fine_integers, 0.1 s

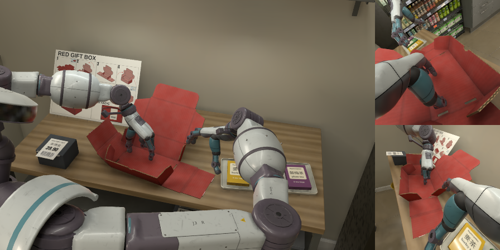R 741 -220 111, -30 17 -94, 54 84 -2, 119, tips 21 -40 133, 30 156 134, 6 157 135. L 737 55 27, -10 2 -100, -4 100 2, 53, tips 21 -6 154, 22 -105 155, 9 -54 93. Base. Camera -256 -677 1057, 72 38 -59, 48 -88 2
74074,-21995,11136,-7981,-26808,-1069,11900,2069,-3952,13317,2968,15628,13370,556,15716,13486,73717,5476,2748,604,-30431,-302,5286,2128,-644,15371,2166,-10545,15459,872,-5395,9251,0,0,0

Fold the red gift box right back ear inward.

73615,-20586,11399,-9394,-25536,-2033,11900,2111,-4032,13225,2974,15620,13381,550,15702,13493,71444,5368,1438,493,-31330,-200,5289,2129,-724,15375,2099,-10781,15510,873,-5396,9262,-33,-2,-5
